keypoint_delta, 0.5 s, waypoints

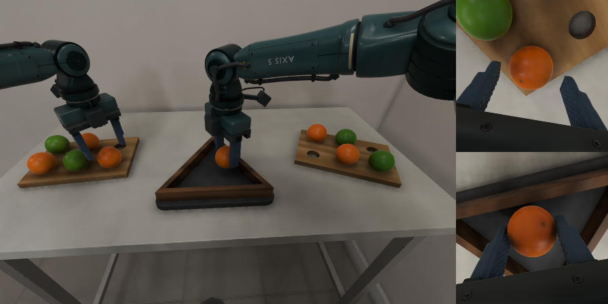R -3 318 398, 0 100 0, 55 0 -83, 53. L -307 315 428, 1 100 1, 66 -1 75, 71. Base. Head -4 38. Camera 385, 0 61 79, 100 0 0

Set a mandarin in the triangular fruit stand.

R500518499490500516509500485 L499527499484500481516500517 B500500500 E501500
